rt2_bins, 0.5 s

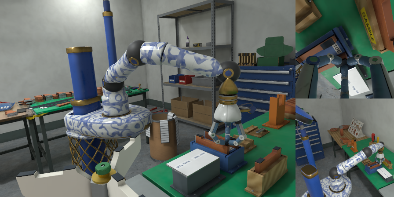R 646 -99 97, 0 0 -100, 16 -99 0, 15, tips 0 -17 132, 13 7 131, -14 8 133. Base. Camera 787 -804 431, -53 82 -22, 85 53 -8

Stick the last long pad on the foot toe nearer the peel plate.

0 127 127 123 128 128 132 231 128 128 128 128 128 128 127 129 129 128 128 128
